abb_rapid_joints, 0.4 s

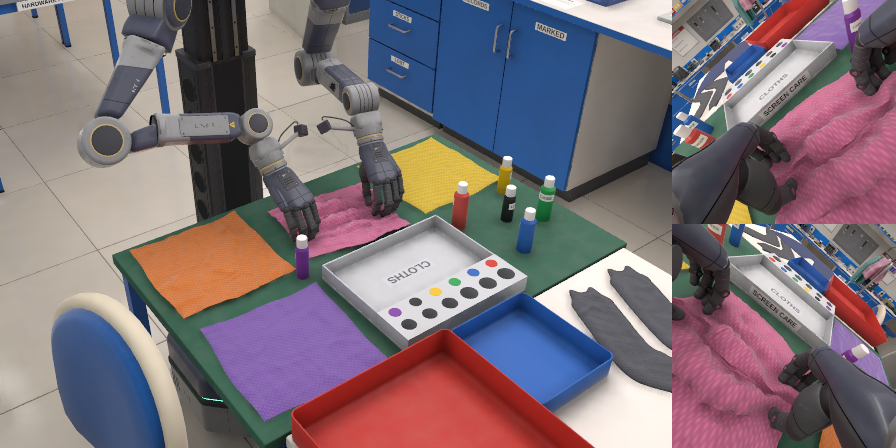R joints 57 44 -131 112 -6 -69 83, 356 -72 15, 2 5 -100, 100 9 2, 37, tips 15 25 123, 21 75 125, 4 78 125, -12 75 122, -28 77 110. L joints -7 -16 -9 111 -3 -57 5, 376 104 14, 1 -5 -100, -98 18 -2, 27, tips 16 -31 122, 21 -69 124, 4 -77 124, -12 -76 122, -27 -78 109. Torso joints 635. Base. Camera 1476 -794 958, -66 48 -57, 59 81 0
T_ROB_R: MoveAbsJ [57.2,44.4,-131.0,111.6,-5.7,-69.2,83.2], vmax, fine, tool0;
T_ROB_R: g_MoveTo 36.9;
T_ROB_R: Set_thumb [15.5,24.7,123.5];
T_ROB_R: Set_index [20.9,75.5,125.4];
T_ROB_R: Set_middle [4.2,77.9,125.1];
T_ROB_R: Set_ring [-12.1,74.7,122.0];
T_ROB_R: Set_little [-27.7,77.3,109.6];
T_ROB_L: MoveAbsJ [-6.7,-16.4,-8.6,110.9,-2.7,-56.6,5.0], vmax, fine, tool0;
T_ROB_L: g_MoveTo 26.9;
T_ROB_L: Set_thumb [15.7,-31.0,122.0];
T_ROB_L: Set_index [20.7,-68.6,124.1];
T_ROB_L: Set_middle [4.3,-77.3,124.4];
T_ROB_L: Set_ring [-12.4,-75.6,121.9];
T_ROB_L: Set_little [-27.2,-77.9,108.8];
Set_torso [635.4];
Set_base [0.0,0.0,0.0];

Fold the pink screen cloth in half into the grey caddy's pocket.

T_ROB_R: MoveAbsJ [57.3,44.4,-131.3,111.5,-5.7,-69.2,83.3], vmax, fine, tool0;
T_ROB_R: g_MoveTo 51.3;
T_ROB_R: Set_thumb [14.3,10.7,124.7];
T_ROB_R: Set_index [20.9,76.8,125.5];
T_ROB_R: Set_middle [4.2,77.6,125.7];
T_ROB_R: Set_ring [-12.0,77.0,122.0];
T_ROB_R: Set_little [-27.7,79.4,109.6];
T_ROB_L: MoveAbsJ [-6.7,-16.6,-8.5,110.7,-2.7,-56.0,5.0], vmax, fine, tool0;
T_ROB_L: g_MoveTo 16.2;
T_ROB_L: Set_thumb [16.2,-34.7,122.7];
T_ROB_L: Set_index [20.7,-64.7,124.8];
T_ROB_L: Set_middle [4.3,-69.8,123.9];
T_ROB_L: Set_ring [-12.4,-66.2,121.9];
T_ROB_L: Set_little [-27.3,-68.3,108.8];
Set_base [-0.1,0.0,0.0];
